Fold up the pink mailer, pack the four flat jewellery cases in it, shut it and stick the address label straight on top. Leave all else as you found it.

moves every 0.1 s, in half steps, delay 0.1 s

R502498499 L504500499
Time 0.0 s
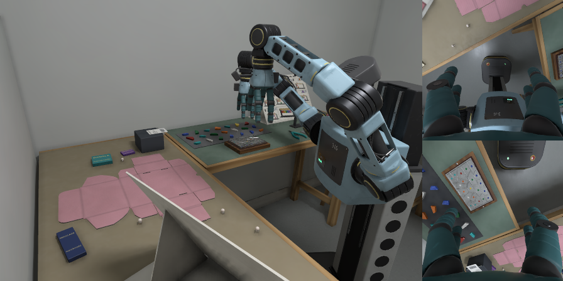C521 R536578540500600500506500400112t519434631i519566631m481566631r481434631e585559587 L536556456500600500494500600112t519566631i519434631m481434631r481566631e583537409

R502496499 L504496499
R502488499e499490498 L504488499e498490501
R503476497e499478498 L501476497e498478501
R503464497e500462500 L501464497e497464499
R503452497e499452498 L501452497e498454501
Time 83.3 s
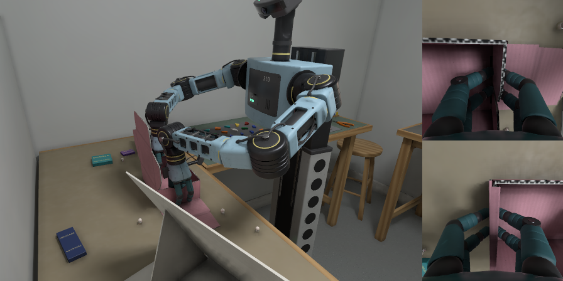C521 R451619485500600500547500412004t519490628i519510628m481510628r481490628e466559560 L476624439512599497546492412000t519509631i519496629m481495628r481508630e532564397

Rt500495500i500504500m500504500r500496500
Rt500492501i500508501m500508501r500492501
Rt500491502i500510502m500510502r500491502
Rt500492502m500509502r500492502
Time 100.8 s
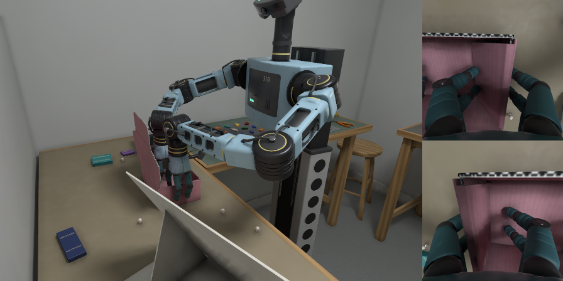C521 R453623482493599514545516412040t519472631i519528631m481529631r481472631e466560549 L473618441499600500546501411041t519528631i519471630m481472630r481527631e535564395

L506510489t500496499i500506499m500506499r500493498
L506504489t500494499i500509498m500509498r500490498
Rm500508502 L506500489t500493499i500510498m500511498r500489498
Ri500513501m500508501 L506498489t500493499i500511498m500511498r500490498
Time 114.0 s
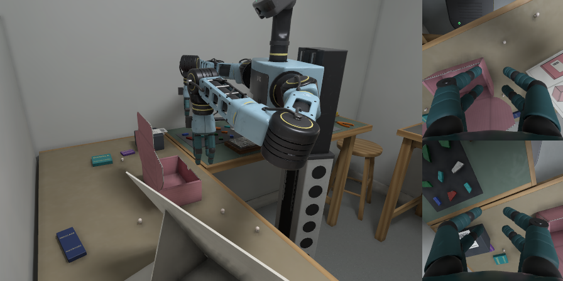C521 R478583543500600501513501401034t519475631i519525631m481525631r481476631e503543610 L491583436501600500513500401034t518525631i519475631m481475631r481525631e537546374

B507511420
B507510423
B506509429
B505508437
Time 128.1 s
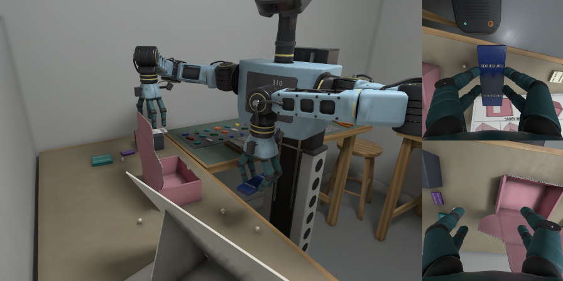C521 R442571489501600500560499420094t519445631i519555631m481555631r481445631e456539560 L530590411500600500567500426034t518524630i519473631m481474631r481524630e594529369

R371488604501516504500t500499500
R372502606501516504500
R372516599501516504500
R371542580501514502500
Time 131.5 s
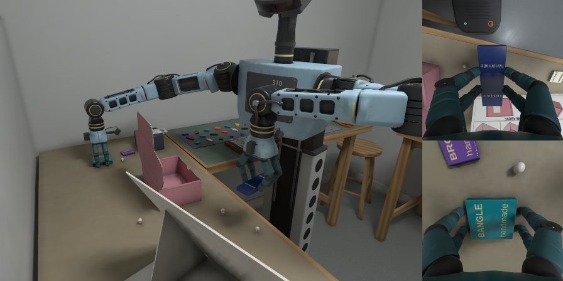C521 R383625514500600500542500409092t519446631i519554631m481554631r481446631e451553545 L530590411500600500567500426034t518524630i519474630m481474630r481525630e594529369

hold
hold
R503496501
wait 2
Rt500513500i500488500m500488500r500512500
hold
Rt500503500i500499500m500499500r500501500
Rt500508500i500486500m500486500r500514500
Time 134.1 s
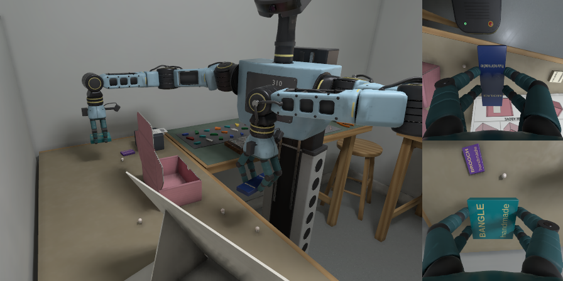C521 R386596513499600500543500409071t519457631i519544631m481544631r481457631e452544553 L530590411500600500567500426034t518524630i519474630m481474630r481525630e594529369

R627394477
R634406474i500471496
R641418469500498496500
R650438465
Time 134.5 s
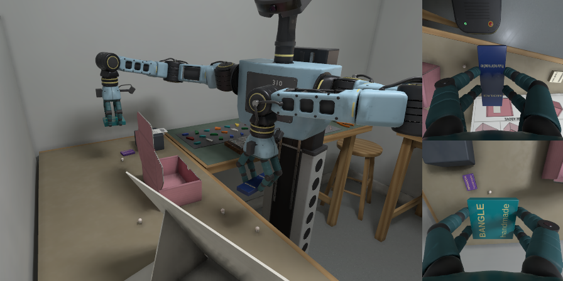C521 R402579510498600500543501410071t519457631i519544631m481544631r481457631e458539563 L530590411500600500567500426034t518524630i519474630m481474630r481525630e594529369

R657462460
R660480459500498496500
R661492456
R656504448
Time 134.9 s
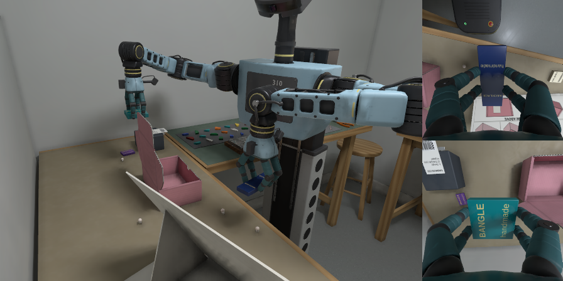C521 R430569503498600500544501410071t519457631i519544631m481544631r481457631e463537569 L530590411500600500567500426034t518524630i519474630m481474630r481525630e594529369

R646520434
R623540414
R591564394499498496500e439526413
R560582381e435534388
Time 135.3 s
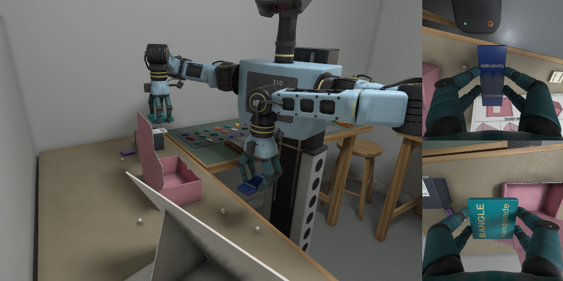C521 R454572493498600501544501410071t519457631i519544631m481544631r481457631e460537566 L530590411500600500567500426034t518524630i519474630m481474630r481525630e594529369

R537592373
R527596370
R523598370497498499500
R521582392
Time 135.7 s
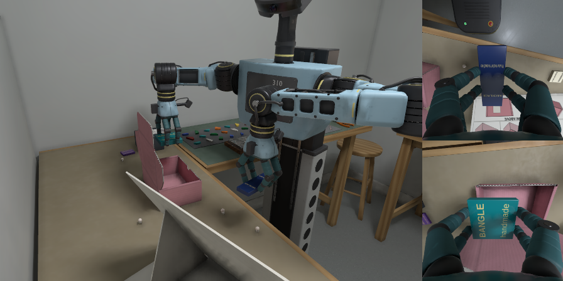C521 R461586473500600501545501411071t519457631i519544631m481544631r481457631e450544547 L530590411500600500567500426034t518524630i519474630m481474630r481525630e594529369

R515552431
hold
hold
Lt500478492m500540478
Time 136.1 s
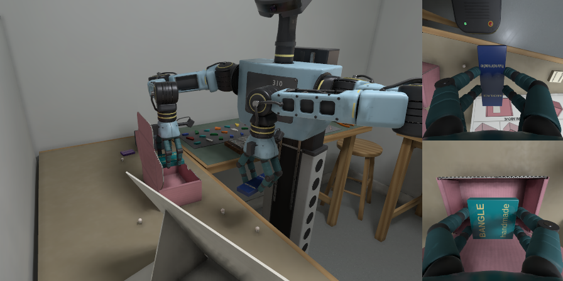C521 R464597459500600501545501411071t519457631i519544631m481544631r481457631e448550533 L530591411500600500567500426034t518524630i519474630m481474630r481525630e594529369

hold
hold
hold
hold
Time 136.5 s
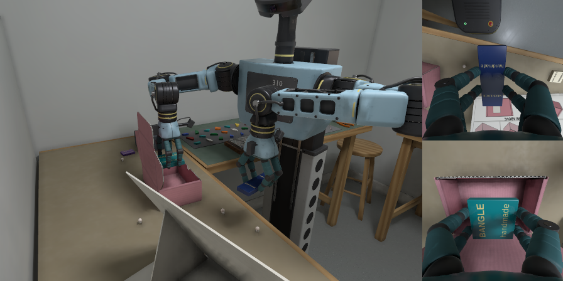C521 R464597459500600500545500411071t519457631i519544631m481544631r481457631e448550533 L530590411500600500567500426034t518524630i519474630m481474630r481525630e594529369

R501500502
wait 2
R501538502
R501574502
R501606502
R501608502
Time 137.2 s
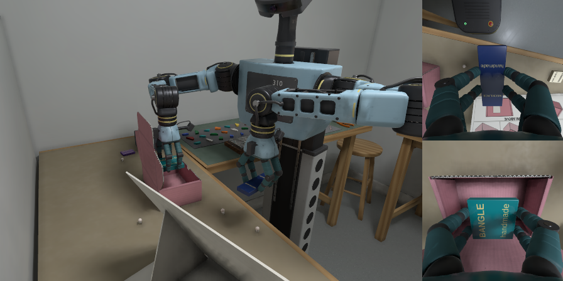C521 R464602459500600500546500411071t519457631i519544631m481544631r481457631e448552534 L530590411500600500567500426034t518524630i519474630m481474630r481525630e594529369

R501590504
R501568504
R501548502
R503540501
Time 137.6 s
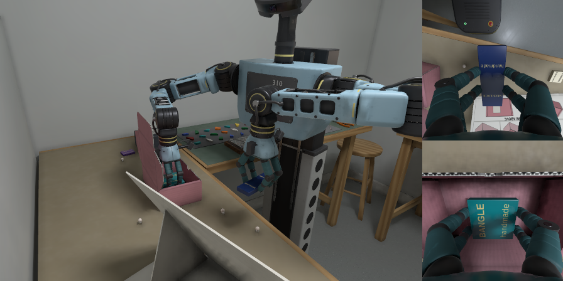C521 R463617459500600500545500411071t519457631i519544631m481544631r481457631e449558534 L530590411500600500567500426034t518524630i519474630m481474630r481525630e594529369

R503526501
R503514501e499498498
hold
hold
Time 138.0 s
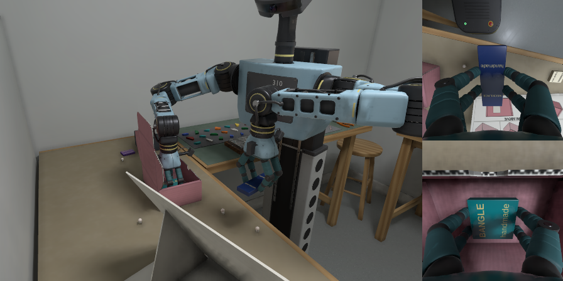C521 R464624459500600500546500411071t519457631i519544631m481544631r481457631e450559534 L530590411500600500567500426034t518524630i519474630m481474630r481525630e594529369

hold
hold
Rt500509499i500485499m500485499r500514499
Rt500501500i500501500m500499500r500499500
Rt500498500i500502500m500502500r500498500
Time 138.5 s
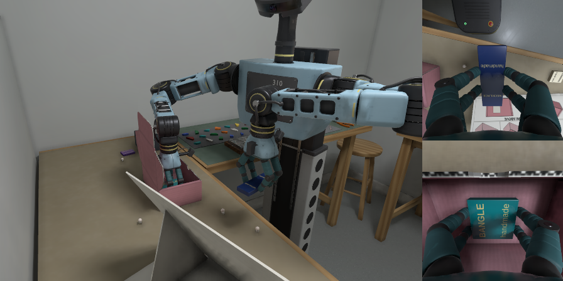C521 R464624459500600500545500411071t519457631i519544631m481544631r481457631e450559534 L530590411500600500567500426034t518524630i519474630m481474630r481525630e594529369

Rt500496500i500504500m500504500r500496500
Rt500489500i500509500m500509500r500491500
Rt500490500i500510500m500510500r500490500
Rt500494500i500505500m500506500r500494500
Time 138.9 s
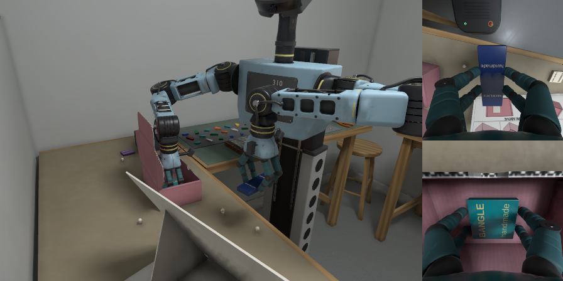C521 R464624459500600500545500411082t519451631i519549631m481549631r481451631e450559534 L530590411500600500567500426034t518524630i519474630m481474630r481525630e594529369

Rt500499500m500502500
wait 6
R500476500
R500434500
R500394500
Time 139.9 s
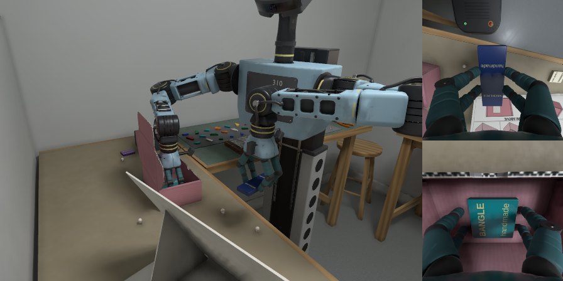C521 R464622459500600500545500411093t519445631i519554631m481555631r481446631e450558534 L530590411500600500567500426034t518524630i519474630m481474630r481525630e594529369

R501374502
R500364504
R495354509
R491346515
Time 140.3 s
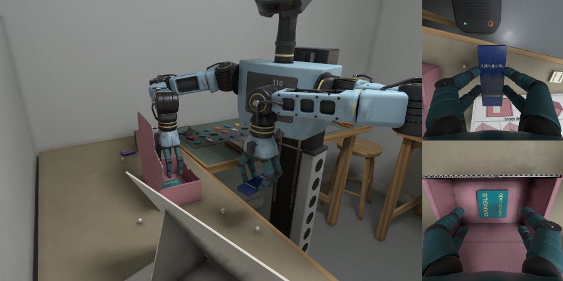C521 R463601459499600499545500411093t519445631i519554631m481555631r481446631e448552534 L530590411500600500567500426034t518524630i519474630m481474630r481525630e594529369

R488340518e493438492
R487336520e492418497 L479502517500502500500
R485334521e499396503 L437506547500508500500
R476340531e506394510 L397510576500512500500
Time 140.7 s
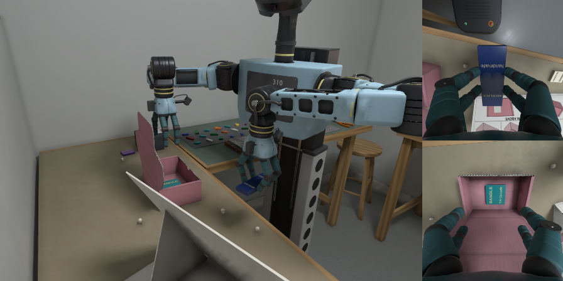C521 R461575462499600499546500411093t519445631i519554631m481555631r481446631e447543534 L529591412500600500567500425034t518524630i519474630m481474630r481525630e593528369

R460352546e516398530 L374512594500514500500
R439380572e522430556 L366512601501514502500
R420418595e526464576 L367512603501514502500
R406454614 L369512603500516504500
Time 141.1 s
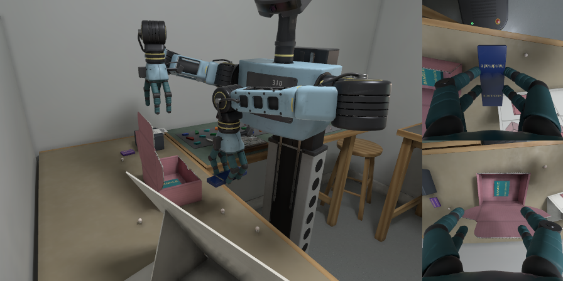C521 R455554468500600500546500411093t519445631i519554631m481555631r481446631e449526539 L511593424501600500561499421034t518524630i519474630m481474630r481525630e567528375

R396480622 L368512601500516504500
R393500625e533520582 L366512600501516504500t500478493r500461478
R394518623e534522575 L367512599501514504500
R407548611 L367514599501514504500
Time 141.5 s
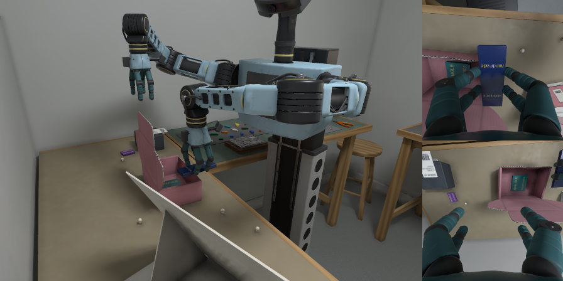C521 R436549489500600499546499411093t519445631i519554631m481555631r481446631e454527554 L485595443502600500553499415034t518525630i519474630m481474630r481525630e544531390

R425586591 L369512598500516504500
R445622567 L393510582
R462646545 L434506550500508506500
R474658532 L474502521
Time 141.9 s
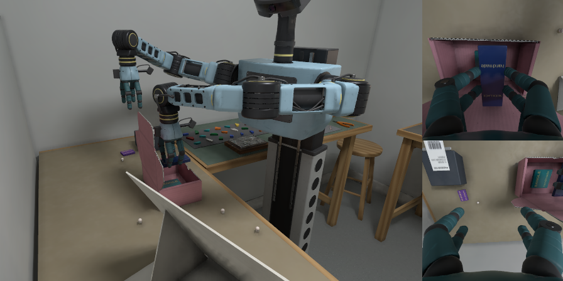C521 R423563504501600499546499411093t519445631i519554631m481555631r481446631e459533565 L465597458502600500547499411034t518525630i519474630m481475630r481525630e529536415

R484662524
R488634518
R494584513
hold
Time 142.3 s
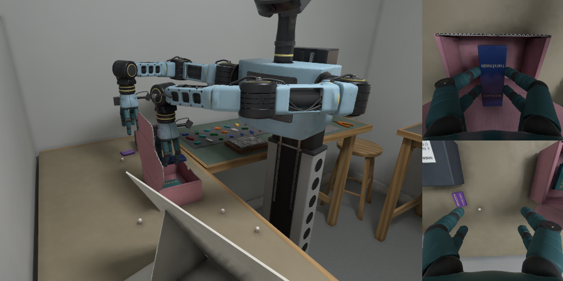C521 R419588508501600500546500411093t519445631i519554631m481555631r481446631e463538570 L463598459500600500546500411034t518525630i519474630m481475630r481525630e528536419

R501510504
hold
hold
hold
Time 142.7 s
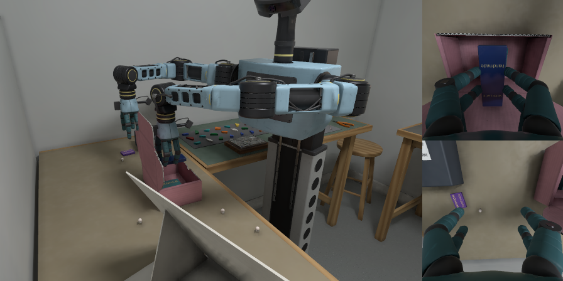C521 R419591509500600500545500411093t519445631i519554631m481555631r481446631e464538571 L463598459500600500546500411034t518525630i519474630m481475630r481525630e528536419

hold
L504498499
L507498497e498494501
hold
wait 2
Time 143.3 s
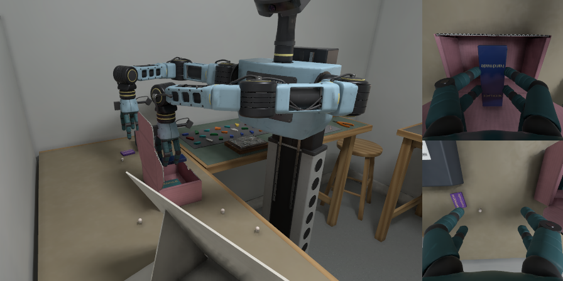C521 R419591508500600500545500411093t519445631i519554631m481555631r481446631e464538571 L463598459500600500546500411034t518525630i519474630m481475630r481525630e528536418

hold
L504532500
L504566500
L504590500
L504590500500500500500
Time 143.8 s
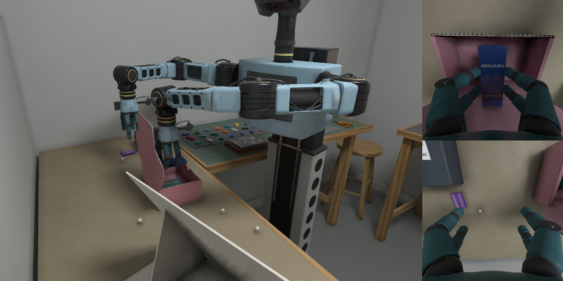C521 R419591509500600500545500411093t519445631i519554631m481555631r481446631e464538571 L463602459500600500546500411034t518525630i519474630m481475630r481525630e528538418

L504574500
L504554500
L503540501
L504534500e496514512
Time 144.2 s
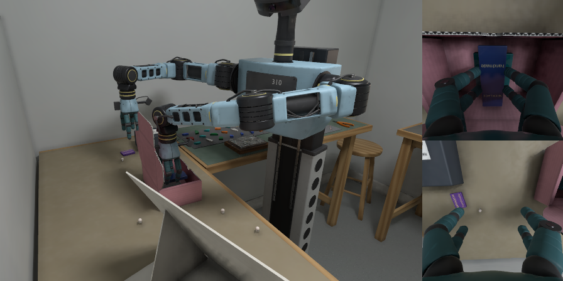C521 R419591508500600500545500411093t519445631i519554631m481555631r481446631e464538571 L463615459500600500546500411034t518525630i519474630m481475630r481525630e528545420

L504524500
Li499539479m499539479r499460477
hold
hold
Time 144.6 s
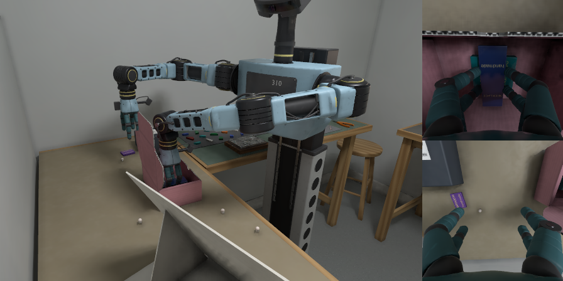C521 R419591509500600500545500411093t519445631i519554631m481555631r481446631e464538571 L463620459500600500546500411034t518525630i519474630m481475630r481525630e528547421

Lt500482495i499531486m499531486r499468485
Lt500494499i500511497m500511497r500488497
Lt500501500i500499500m500499500r500501500
L502500499t500503500i500497500m500497500r500503500
Lt500505500i500496500m500496500r500504500
Lt500516500i500486500m500486500r500515500
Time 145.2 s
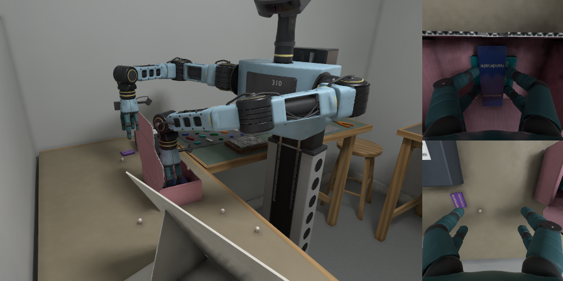C521 R419591509500600500545500411093t519445631i519554631m481555631r481446631e464538571 L463620459500600500546500411040t518527631i519471630m481472630r481528631e528547421

Lt500517500i500486500m500486500r500517500
Lt500516500i500491501m500491501r500516500
Lt500506500
Lt500498500r500501500
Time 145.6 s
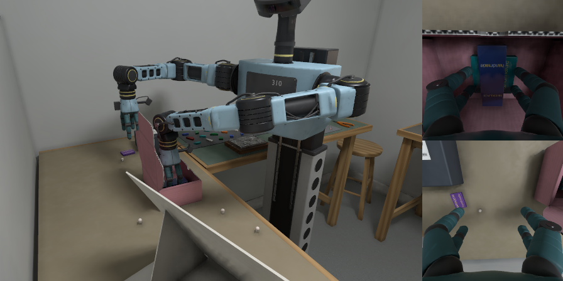C521 R419591508500600500545500411093t519445631i519554631m481555631r481446631e464538571 L463620459500600500546500411069t518544631i519459631m481459631r481543631e528547421

Lt500495500r500496500
hold
hold
hold
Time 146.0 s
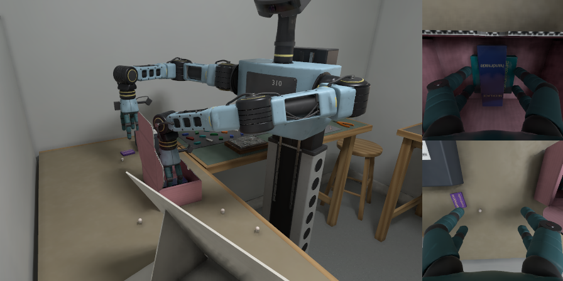C521 R419591508500600500545500411093t519445631i519554631m481555631r481446631e464538571 L463620459500600500546500411068t518543631i519458631m481459631r481544631e528547421

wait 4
L504492499
L504458499
L504418499
L509390494
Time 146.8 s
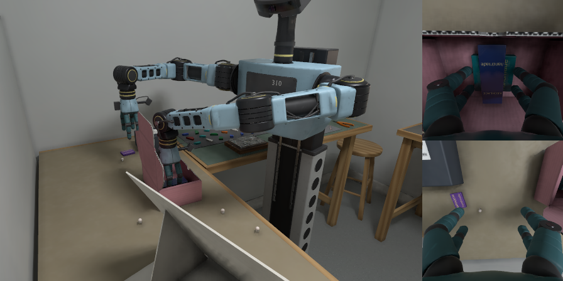C521 R419591508500600500545500411093t519445631i519554631m481555631r481446631e464538571 L463617459500600500546500411067t518542631i519458631m481459631r481542631e528546421

Re499498498 L519386484e509440464
L546410453500498500500e526442427
L574440421500496500500
L595466395501494497500
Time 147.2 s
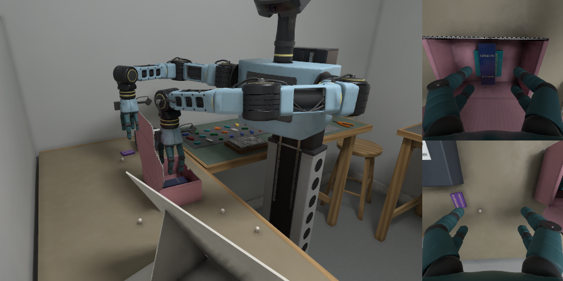C521 R419591509500600500545500411093t519445631i519554631m481555631r481446631e464538571 L467600455499600500546500411067t518542631i519458631m481459631r481542631e530537414

L606480384501492497500
L608486383e591482383
L609490385500492496500e600482395
L609492385
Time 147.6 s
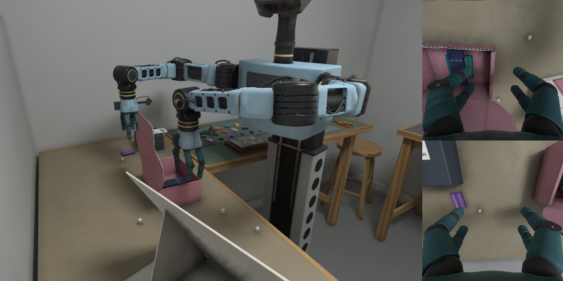C521 R419591508500600500545500411093t519445631i519554631m481555631r481446631e464538571 L484597436498600500549501413067t518542631i519458631m481459631r481542631e543532392

L609494385500492496500
L609496385
L609498385499492498500e633500435
L608500383e639500448
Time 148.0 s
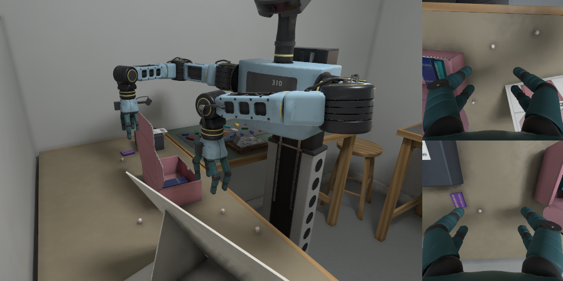C521 R419591508500600500545500411093t519445631i519554631m481555631r481446631e464538571 L499595420499600500552501415067t518542631i519458631m481459631r481542631e563530377

L608500383499492496500e638498463
L609502385499494496500
L609502385500492496500
L609502385
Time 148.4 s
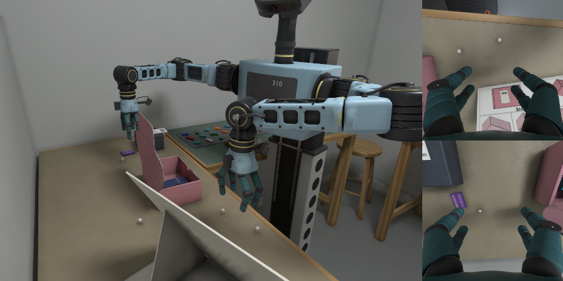C521 R419591509500600500545500411093t519445631i519554631m481555631r481446631e464539571 L518595398499600500556501417067t518542631i519458631m481459631r481542631e586530369

L609504385499492498500
L609508385499492498500
L609512385e615516529
L609516385499494498500
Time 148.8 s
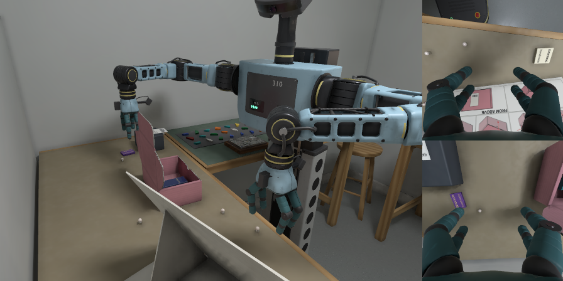C521 R419591508500600500545500411093t519445631i519554631m481555631r481446631e464539571 L536596379499600501559501419067t518542631i519458631m481459631r481542631e610534370

L607520386499494498500
L607522386499492498500
L601522392
L574516422
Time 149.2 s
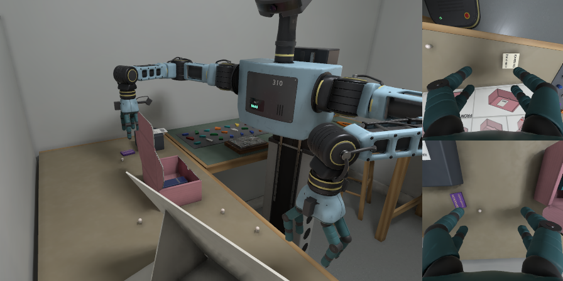C521 R419591508500600500545500411093t519445631i519554631m481555631r481446631e464538571 L553599360499600501562502421067t518542631i519458631m481459631r481542631e627537377

L541508458497496497500
hold
hold
L503500501500500500500
